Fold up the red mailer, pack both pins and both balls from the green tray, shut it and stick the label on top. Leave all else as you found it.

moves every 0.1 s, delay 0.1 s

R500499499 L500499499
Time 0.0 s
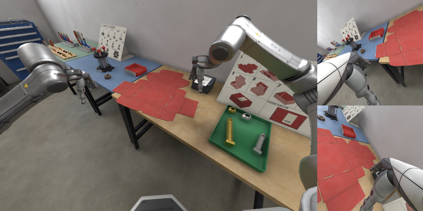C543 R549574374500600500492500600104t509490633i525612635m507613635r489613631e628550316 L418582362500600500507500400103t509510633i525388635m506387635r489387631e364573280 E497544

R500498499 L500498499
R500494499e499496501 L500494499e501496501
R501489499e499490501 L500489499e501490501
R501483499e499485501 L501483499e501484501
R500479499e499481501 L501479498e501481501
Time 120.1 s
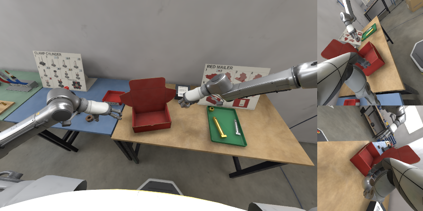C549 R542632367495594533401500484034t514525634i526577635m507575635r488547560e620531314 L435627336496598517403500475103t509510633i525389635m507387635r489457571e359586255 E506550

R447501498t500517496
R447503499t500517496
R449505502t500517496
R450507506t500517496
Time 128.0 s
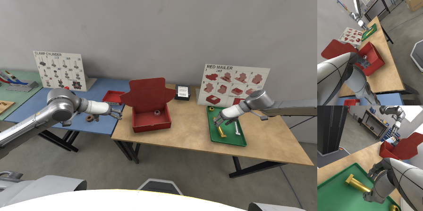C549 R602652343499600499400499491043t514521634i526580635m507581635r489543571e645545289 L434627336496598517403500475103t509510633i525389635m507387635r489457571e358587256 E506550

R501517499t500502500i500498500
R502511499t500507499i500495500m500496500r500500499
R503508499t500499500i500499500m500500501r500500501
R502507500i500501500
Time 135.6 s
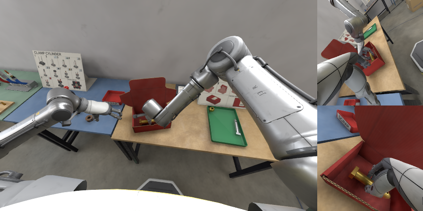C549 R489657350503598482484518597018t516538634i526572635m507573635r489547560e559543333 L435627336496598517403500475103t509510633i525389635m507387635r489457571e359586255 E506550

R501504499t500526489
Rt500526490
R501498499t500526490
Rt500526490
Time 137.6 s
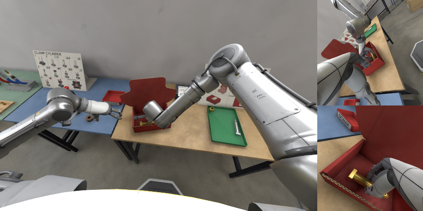C549 R489655350502599483484517597023t516535635i526574636m507575635r489547560e562542333 L435627336496599517403500475103t509510633i525389635m507387635r489457571e359587255 E506550

R501462499t499494500i500501500m500501500r500497507
R501461499t499495500i500498500m500499500r500497507
R512465500501497499500i500497500m500497500r500499506
R531473504503492498500m500497500r500500504e528473495
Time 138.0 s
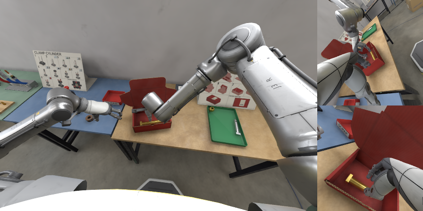C549 R490640351502599483483517597029t515530634i526575636m507576635r489543567e565528332 L435627336496599517403500475103t509510633i525389635m507387635r489457571e359587256 E506550

R546482507505487498500r500500503e542481494
R549488508507484498500r500500502e547488492
R547492507508483498500e548493490
R543495506508482498500r500500501e545497489
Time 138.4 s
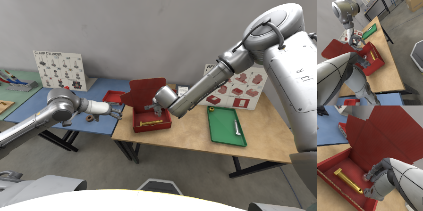C549 R507633354507599493465509593028t515529634i526573636m507573635r489544571e583522329 L435627336496598517403500475103t509510633i525389635m507387635r489457571e359587256 E506550

R541495506507482498500
R540497506507482498500
R539498507508482498500
R539499507508482498500
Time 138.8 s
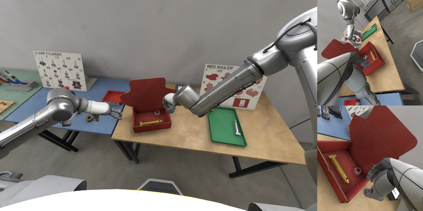C549 R524632358510599507442500582028t515529634i526573636m507573635r489543571e603524323 L435627336496598517403500475103t509510633i525389635m507387635r489457571e359587255 E506550

R538499506508482498500
R537499506508482498500e539507478
R537500506508482498500
R537500506507482498500
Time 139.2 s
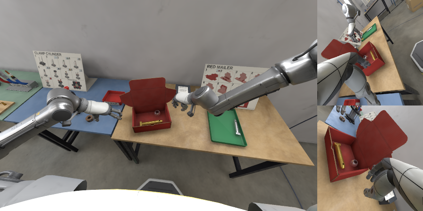C549 R539631362510597522423493563028t515529634i526573636m507573635r489543571e619527314 L435627336496598517403500475103t509510633i525389635m507387635r489457571e359587255 E506550

R537501506507482498500
R537501507508482498500
R537502507508482498500
R538502507508482499500
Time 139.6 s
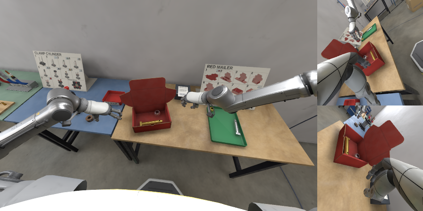C549 R554632366506593535409491539028t515529634i526573636m507573635r489543571e635535301 L435627336496598517403500475103t509510633i525389635m507387635r489457571e359587255 E506550

R538503506508482499500
R538503506508482498500
R537503507508482498500
R537504508508482498500
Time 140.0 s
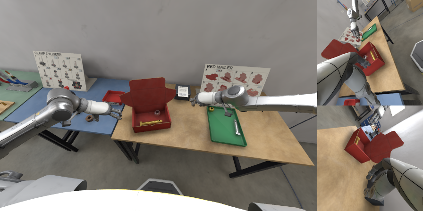C549 R569633369497589546401491512028t515529634i526573636m507573635r489543571e646551287 L434627336496598517403500475103t509510633i525389635m507387635r489457571e358587255 E506550

R537505508508482498500
R538505508508483499500
R538507507508483498500
R539509507508482498500
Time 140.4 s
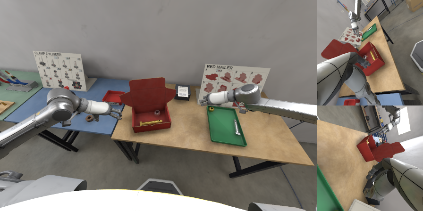C549 R585635373486583554401493486028t515529634i526573636m507573635r489543571e649561281 L434627336496598517403500475103t509510633i525389635m507387635r489457571e359587256 E506550

R540512508508483498500
R542516509507484498500
R533514507505488498500
R516508503
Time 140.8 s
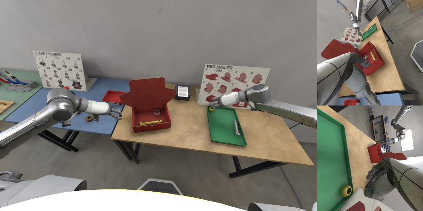C549 R601640377474577558408498461028t515529634i526573636m507573635r489543571e646568283 L434627336496598517403500475103t509510633i525389635m507387635r489457571e358587256 E506550

R503502501501499498500
hold
R499498499
R497501500497501500500t499496500i500503500m500503500
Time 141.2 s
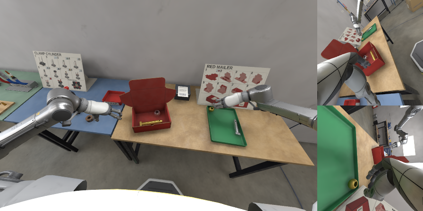C549 R603641378473577559409500459028t515529634i526573636m507573635r489543571e646569283 L434627336496598517403500475103t509510633i525389635m507387635r489457571e359587255 E506550

R494505501492502501500t499494500i500506500m500505500
R491509503488502502500m500505500
R489510503487502502500
R489510502487502502500
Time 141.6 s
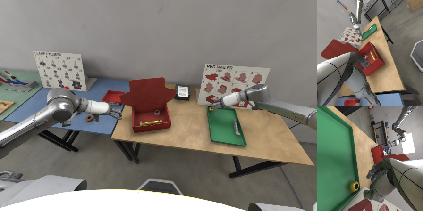C549 R601645378473583549408493461038t514523634i526578636m507578635r489543571e641570289 L434627336496598517403500475103t509510633i525389635m507387635r489457571e358587256 E506550

R490509502487502502500
R490509502486502502500
R490510502486503502500
R492510502490502501500
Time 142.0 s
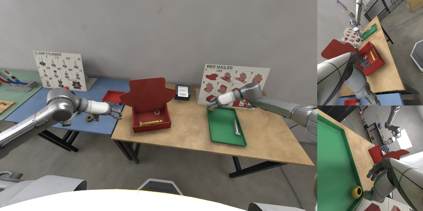C549 R596649379471590533407483466039t514523634i526579636m507579635r489543571e634574298 L434627336496598517403500475103t509510633i525389635m507387635r489457571e358587255 E506550

R496510500495501500500
R498508499
R500508498
R502506496
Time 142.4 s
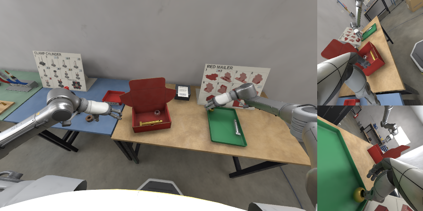C549 R595653379471592527407480469039t514523634i526579636m507579635r489543571e631576300 L434627336496598517403500475103t509510633i525389635m507387635r489457571e359587255 E506550

R504506491
R506501489
R508499487
R508498486t500499500
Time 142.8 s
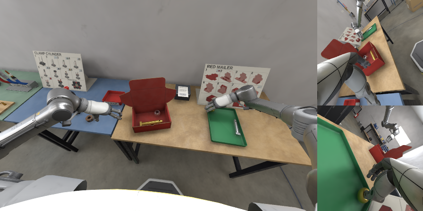C549 R597655376472592527407481469039t514523634i526579636m507579635r489543571e634576296 L434627336496599517403500475103t509510633i525389635m507387635r489457571e359587255 E506550

R507499486
R506497490
R502493495
R500489499
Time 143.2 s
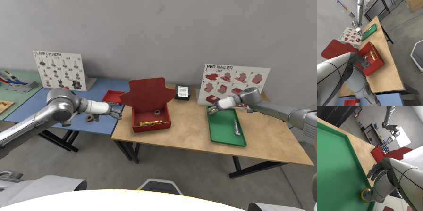C549 R600654372472592527407481469040t514522634i526579636m507579635r489543571e637574293 L434627336496598517403500475103t509510633i525389635m507387635r489457571e358587256 E506550

R499488500
R503487501501497498500
R509487502503492493500
R513486503504488489500
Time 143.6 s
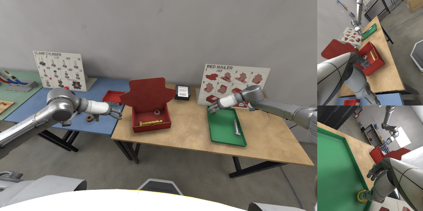C549 R601650372473592527407483466040t514522634i526579636m507579635r489543571e638570294 L434627336496598517403500475103t509510633i525389635m507387635r489457571e358587255 E506550

R514485504505487487500
R511488503504490490500
R506493501502495495500
hold
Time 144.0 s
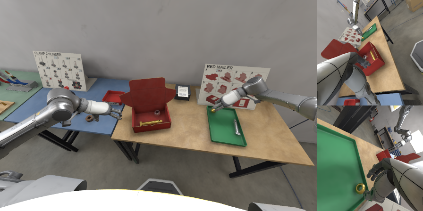C549 R606645374483594530413499451040t514522634i526579636m507579635r489543571e638564297 L434627336496598517403500475103t509510633i525389635m507387635r489457571e359587255 E506550

hold
hold
hold
R499499499
R498499499
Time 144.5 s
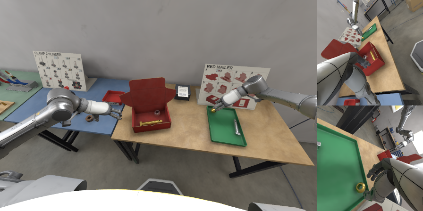C549 R606645374483594530413500451040t514522634i526579636m507579635r489543571e637564297 L434627336496598517403500475103t509510633i525389635m507387635r489457571e358587255 E506550

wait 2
R499499499
hold
R499500499t500499500i500502500m500502500
R499506500505498502500t500497500i500503500m500503500
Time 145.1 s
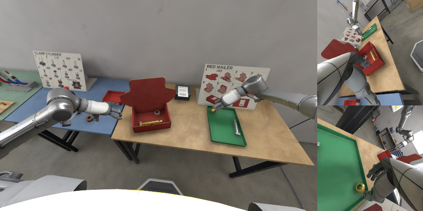C549 R606645374483594530413500451040t514522634i526579636m507579635r489543571e637564297 L434627336496598517403500475103t509510633i525389635m507387635r489457571e358587255 E506550

R498512502509496505500
R497515504511496507500
R497516504511496507500
R498516503508497505500
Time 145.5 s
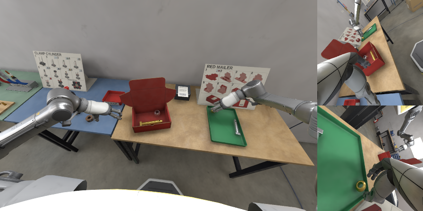C549 R604651376473587541416499446045t514520634i526582636m507582635r489543571e636571295 L434627336496598517403500475103t509510633i525389635m507387635r489457571e358587255 E506550

R499515501505499502500
R500512500502500500500
R500510499
R501509499
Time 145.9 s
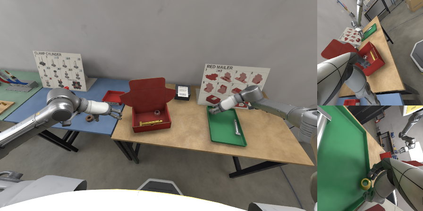C549 R604656377470585544417499445046t514520634i526582636m507582635r489543571e634576295 L434627336496598517403500475103t509510633i525389635m507387635r489457571e358587255 E506550

R501508499
R501505499
hold
hold
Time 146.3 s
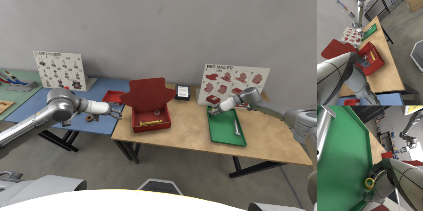C549 R604659377471585544416499445046t514520634i526582636m507582635r489543571e633578296 L434627336496598517403500475103t509510633i525389635m507387635r489457571e358587255 E506550

hold
hold
hold
R500498500
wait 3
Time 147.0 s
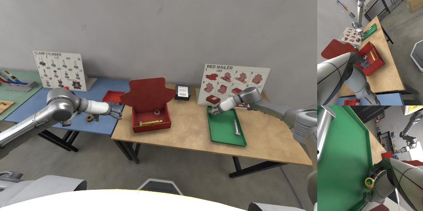C549 R604659377471585544416500445046t514520634i526582636m507582635r489543571e633578296 L434627336496598517403500475103t509510633i525389635m507387635r489457571e358587255 E506550

Rt501504500i500496500m500496500
Rt501506500i500494500m500495500
Rm500495500
Rt501504500i500494500m500495500
Rt501503500i500494500m500495500
Rt501503500i500494500m500495500
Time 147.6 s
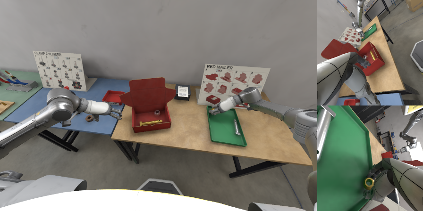C549 R604659377471585544416500445033t514526634i526575636m507575635r489543571e633578296 L434627336496598517403500475103t509510633i525389635m507387635r489457571e359587255 E506550

Rt500502499i500498499m500499499
Rt501510498i499496498m500497498r500500498
Rt501517496i499493498m500494497r500500497
Rt501519496i498491498m500492498r500500497
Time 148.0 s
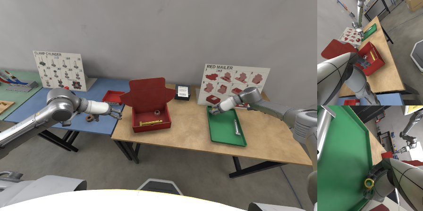C549 R604659377471585544416500445030t515526634i526573635m507574635r489544570e633578296 L434627336496598517403500475103t509510633i525389635m507387635r489457571e358587255 E506550

Rt501518496r500500497
Rt501517496i498490498m499491498r500500497
Rt501517495m499491497r500500497
R500499499t501517495r500500497
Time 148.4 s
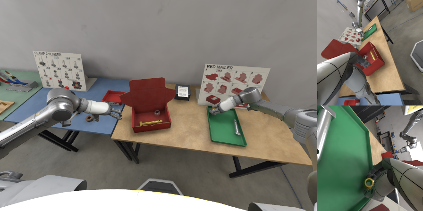C549 R604659377471585544416500445029t515528634i525573636m507573635r489544566e633578296 L434627336496598517403500475103t509510633i525389635m507387635r489457571e358587255 E506550

Rt501517495i499490497r500501497
R500495499t501517495r500501497
R500488499t501518495r500501497
R500480499t501518495
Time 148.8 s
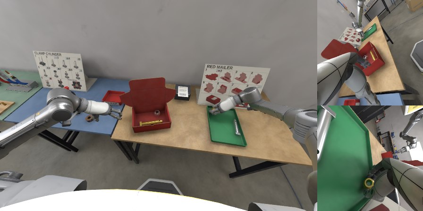C549 R604658377471585544416500445029t515527634i526572635m506573635r489544563e634577296 L434627336496598517403500475103t509510633i525389635m507387635r489457571e358587255 E506550

R500473498t501518495r500501498
R500468498t501518495
R500464498t501518495r499502499e510476498
R499471499t501518495
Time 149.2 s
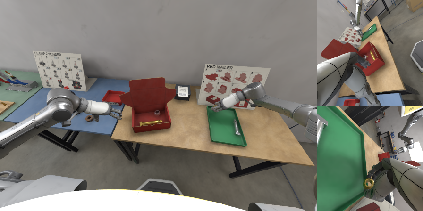C549 R604647377471585544416500445029t515527634i526572635m506573635r489546560e639568294 L434627336496598517403500475103t509510633i525389635m507387635r489457571e358587255 E506550

R500484499t501518495
Rt500518496
R500499499t500518496
Rt500518495
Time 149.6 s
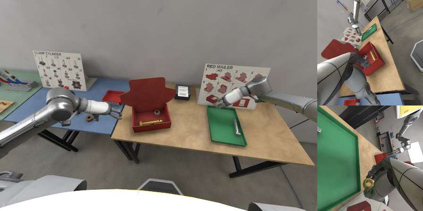C549 R605641377471585544416500445029t515527634i526572635m506573635r488547560e640565293 L434627336496598517403500475103t509510633i525389635m507387635r489457571e358587255 E506550

Rt500518495
R496497498t500518495
R479490495500501500500t500518495
R460482492500503500500t500518495
